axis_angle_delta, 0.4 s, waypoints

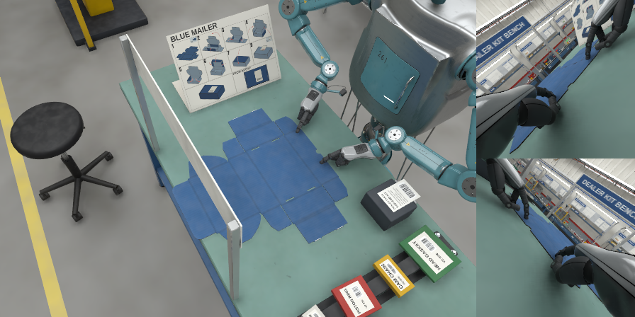R 328 -133 -12, 32 13 -94, 87 35 34, 0, tips 32 78 94, 29 111 121, 5 40 64. L 328 95 -12, 32 -11 -94, -89 30 -34, 0, tips 33 -78 95, 29 -111 121, 6 -40 64. Base. Camera 1007 574 1135, -27 -49 -83, -88 48 0

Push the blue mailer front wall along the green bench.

right position: 0.7 -0.6 1.6; rotation: -0.61 0.73 0.31 1.6; thumb: 0.0 0.0 0.0; index: 0.0 -0.8 0.3; middle: 0.0 -0.1 0.0
left position: 0.5 0.5 1.7; rotation: 0.40 0.75 -0.52 1.4; thumb: 0.0 0.0 0.0; index: 0.0 0.7 0.3; middle: 0.0 -0.1 0.0
base: 0.0 0.0 0.0
